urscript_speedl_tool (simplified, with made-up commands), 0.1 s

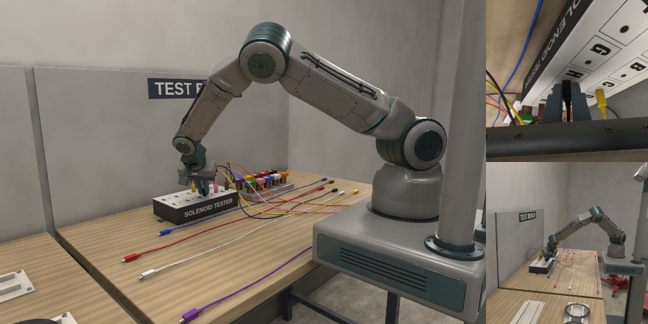R -131 299 1033, 10 83 56, -98 -1 19, 11. Base. Camera 377, 0 20 98, 100 1 0

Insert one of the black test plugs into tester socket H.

speedl(in_tool([0.000, 0.000, 0.000, 0.00, -0.04, 0.00]), a=5)
rq_move(195)
set_base([0.000, 0.000, 0.00])
